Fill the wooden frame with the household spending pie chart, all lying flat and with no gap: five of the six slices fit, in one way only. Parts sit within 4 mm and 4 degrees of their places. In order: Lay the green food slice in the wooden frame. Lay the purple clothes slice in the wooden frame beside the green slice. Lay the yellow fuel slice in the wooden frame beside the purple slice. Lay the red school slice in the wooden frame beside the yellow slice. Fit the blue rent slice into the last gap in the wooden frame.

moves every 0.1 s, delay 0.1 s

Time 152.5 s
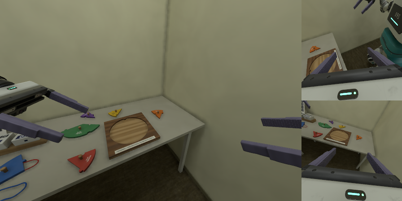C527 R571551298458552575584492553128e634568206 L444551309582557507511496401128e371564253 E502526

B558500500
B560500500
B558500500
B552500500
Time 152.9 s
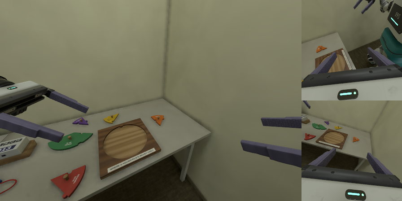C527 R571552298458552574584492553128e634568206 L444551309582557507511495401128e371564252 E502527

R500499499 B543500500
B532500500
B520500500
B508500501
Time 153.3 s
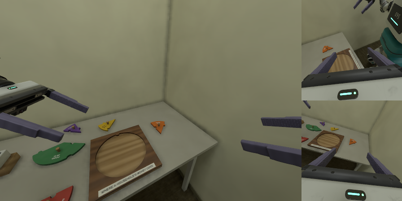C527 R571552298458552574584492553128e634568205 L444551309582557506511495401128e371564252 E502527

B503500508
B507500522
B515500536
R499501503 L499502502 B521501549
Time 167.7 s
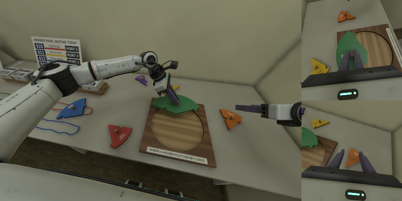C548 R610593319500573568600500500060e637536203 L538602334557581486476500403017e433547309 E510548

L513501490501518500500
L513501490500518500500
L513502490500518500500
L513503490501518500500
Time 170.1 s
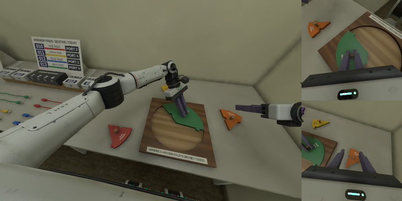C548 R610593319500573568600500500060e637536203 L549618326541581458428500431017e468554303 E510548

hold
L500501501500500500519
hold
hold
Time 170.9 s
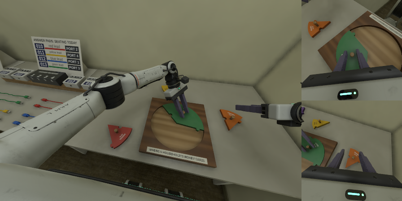C548 R610593319500573568600500500060e637536203 L549619326541581458428500431036e469554303 E510548

L492474508
L486467515500497499500
L481473522499491499500
L478482527498485499524
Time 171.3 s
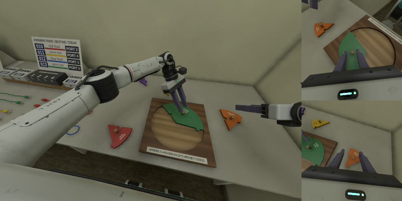C548 R610593319500573568600500500060e636536203 L544608331543581459431500428036e464550305 E510548

L478490529499483499500
L478495530499482498500
L478497530499481498500
L478498529499481498500
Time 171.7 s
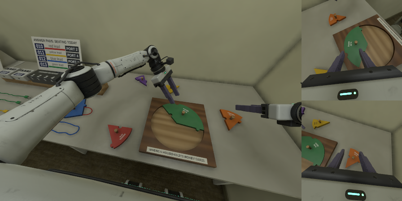C548 R610593319500573568600500500060e637536203 L534604344554579471453500412060e449549309 E510548

L478499529499482498500
L477500529499482499500
L477500529500482499500
L478499529500482498500
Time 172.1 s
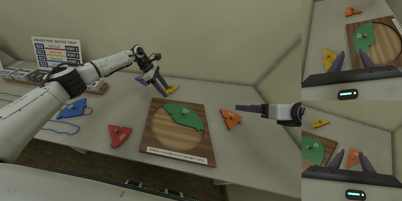C548 R610593319500573568600500500060e637536203 L524604357562578487479500402060e436549309 E510548

L478499529500482498500
L477500530500481498500
L477501530500481498500
L476501529500482498500
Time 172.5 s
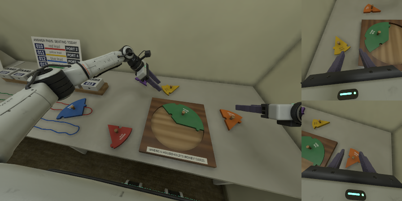C548 R610593319500573568600500500060e637536203 L514603371565576505509500400060e426550307 E510548

L476501529501482499500
L476501530501481499500
L476501530501481498500e489494499
L476502530501482498500e492495499
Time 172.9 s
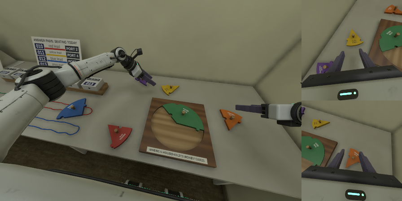C548 R610593319500573568600500500060e637536203 L503604384563574524536500407060e419550306 E510548

L476503530501482499500
L476505530501482499500
L476505531502481499500
L476507531502481499500
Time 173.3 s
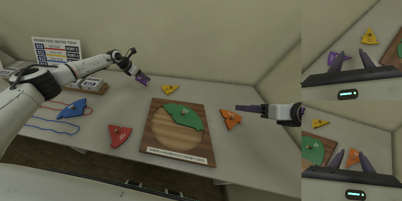C548 R610593319500573568600500500060e637536203 L492606398555572542561500421060e417549305 E510548

L477509531501482499500
L482513527501485499500
L488517521501489500500
L494514514501493500500
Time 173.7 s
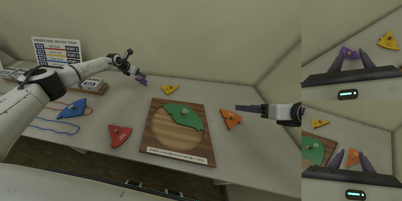C548 R610593319500573568600500500060e637536203 L483611410544571555579499438060e420550306 E510548

L498507506
hold
hold
hold
L503509505500500501484
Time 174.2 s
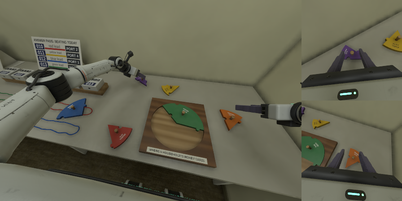C548 R610593319500573568600500500060e637536203 L483613413542570558581500442060e424552307 E510548

L505518508500500501474
L506520507
L504515506
L503507503
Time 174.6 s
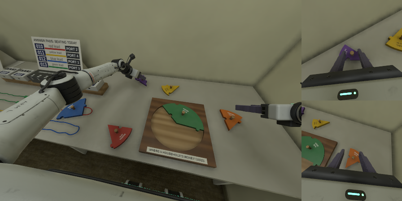C548 R610593319500573568600500500060e636536203 L484620415541571557581500441039e432555307 E510548

L501502501
hold
L500500500500500500466
hold
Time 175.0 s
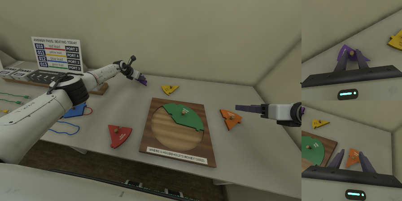C548 R610593319500573568600500500060e637536203 L485621416541571558581500442034e436556307 E510548

hold
hold
L500499500
L500495500
L500489500
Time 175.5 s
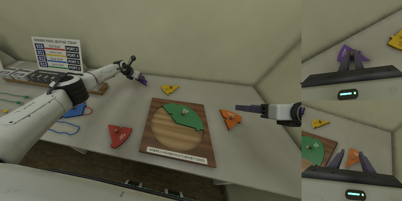C548 R610593319500573568600500500060e637536203 L485621416541571558581500441016e436556307 E510548

L499482500
L500479500
L500487500
hold
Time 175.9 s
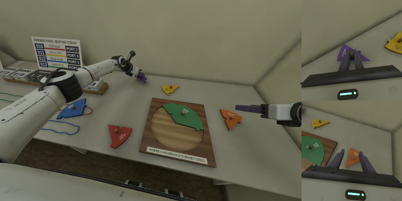C548 R610593319500573568600500500060e637536203 L485614416541571558581501442016e432553308 E510548

L500500500
hold
L500496500
L501480498
L503466494500499500500
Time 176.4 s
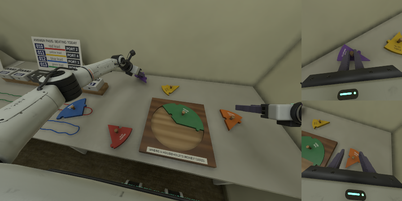C548 R610593319500573568600500500060e637536203 L485613416541571558581500442016e431552308 E510548

L508472482500498500500
L513488469499497500500
L517496460499496499500
L519497455500495499500
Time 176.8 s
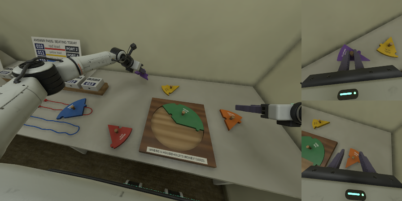C548 R610593319500573568600500500060e637536203 L488602408539571559583501444016e420543307 E510548

L521499453499495500500
L522500453499496500500
L521500453499495500500
L521500452499495499500
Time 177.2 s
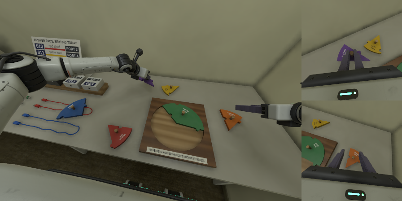C548 R610593319500573568600500500060e637536203 L497601388535570562587500450016e413539305 E510548

L521500453500495499500
L521500453500495500500e511501504
L521501453499495500500
L521501453499495500500
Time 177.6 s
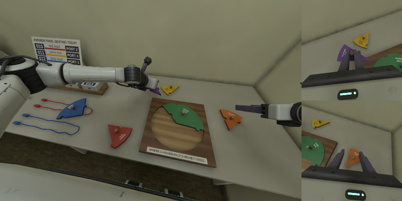C548 R610593319500573568600500500060e637536203 L506601366530570565591500458016e414540305 E510548

L521502453500495500500
L521502453500495501500
L521503454500495501500e536505507
L520506454500495500500e539507505
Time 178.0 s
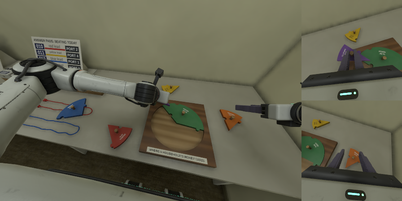C548 R610593319500573568600500500060e637536203 L515602345525570567594500465016e424543308 E510548

L516513464500496500500
L508523481
L503526494
L501521499
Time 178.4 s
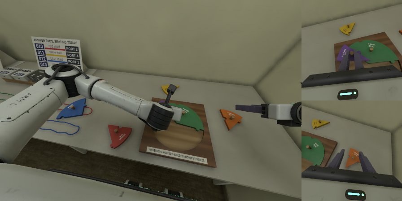C548 R610593319500573568600500500060e636536203 L522608330521570568596500470016e438548309 E510548

L500513500
L500506499499500500500
L500501500
hold
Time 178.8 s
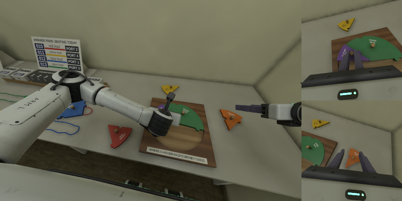C548 R610593319500573568600500500060e637536203 L522614330521571568595500470016e438552308 E510548

hold
L500500501
L500501501
L500503501
L500504500
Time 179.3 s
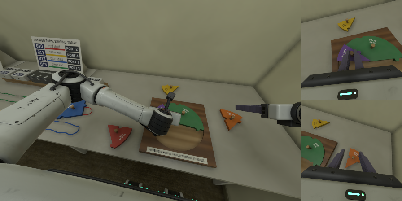C548 R610593319500573568600500500060e637536203 L522614330521571567595500470016e438552308 E510548

L500504500
L500505500
L500506500
L500505500500501500500
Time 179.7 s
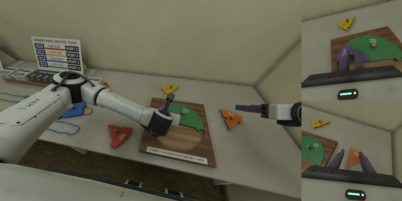C548 R610593319500573568600500500060e637536203 L522616330521571568596500470016e438553308 E510548

L500504500
L500503500
hold
hold
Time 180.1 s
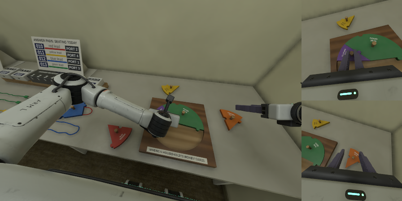C548 R610593319500573568600500500060e637536203 L522618330522571567595500470016e438554308 E510548

L500501500500500500520
hold
hold
hold
hold
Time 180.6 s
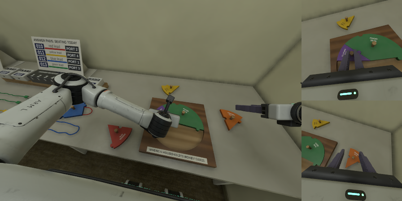C548 R610593319500573568600500500060e637536203 L522618330521571568595500470027e438554308 E510548

hold
L499491497
L497476491e499486503
L498468496e498480504
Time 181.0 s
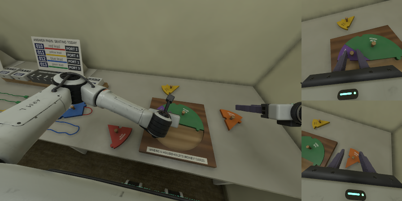C548 R610593319500573568600500500060e637536203 L522615329522571567595500469036e438554308 E510548

L502470510499501500500e495480503
L506478527498502501524
L510488540498503501500
L513496546498503500500
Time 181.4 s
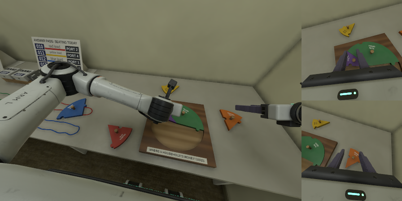C548 R610593319500573568600500500060e637536203 L523604336523572566595500467036e436546309 E510548

L513499548498503500500
L513500548499503501500e508494501
L512501547499503501500
L513503547498503500500
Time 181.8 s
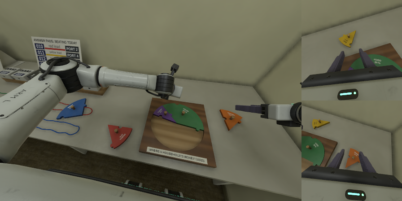C548 R610593319500573568600500500060e637536203 L529604358524574563593501463060e438543310 E510548

L513505547498503500500
L513509546499503500500
L512514542500503500500
L510517534500502500500
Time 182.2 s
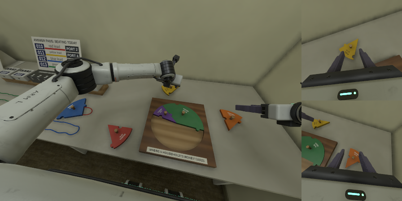C548 R610593319500573568600500500060e637536203 L535607378526576559592500460060e447544309 E510548

L508518524500501500500
L505515514
L502508505
hold
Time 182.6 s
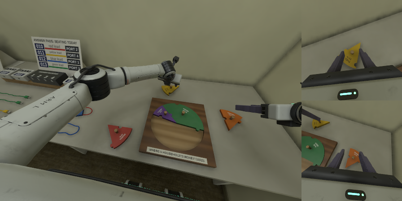C548 R610593319500573568600500500060e637536203 L537613387527577558591500458060e457549307 E510548

hold
hold
L502511504500500500484
L504520508500500500474
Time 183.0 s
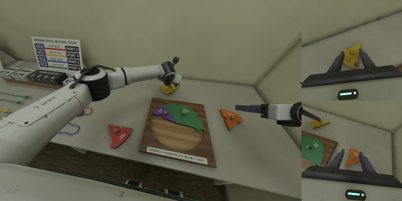C548 R610593319500573568600500500060e637536203 L538614388527576559591500458060e458549307 E510548

L505520508
L504514507
L502507504
hold
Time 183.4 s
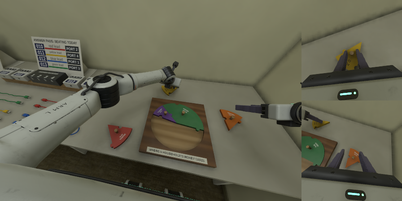C548 R610593319500573568600500500060e637536203 L539622391527577558591500458034e465554304 E510548

hold
L500500500500500500466
hold
hold
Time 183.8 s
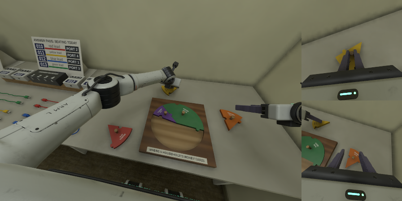C548 R610593319500573568600500500060e637536203 L539622391527577558591500458017e466554304 E510548

hold
L500499500
L500495500
L500488500
L500482500
L500480500
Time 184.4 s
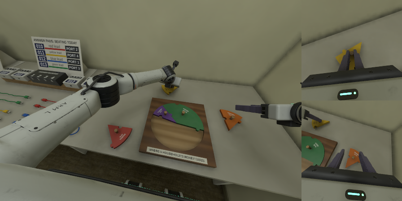C548 R610593319500573568600500500060e637536203 L539619391527576558591500458016e465553304 E510548

L500487500
hold
L500500500
hold
L500497500
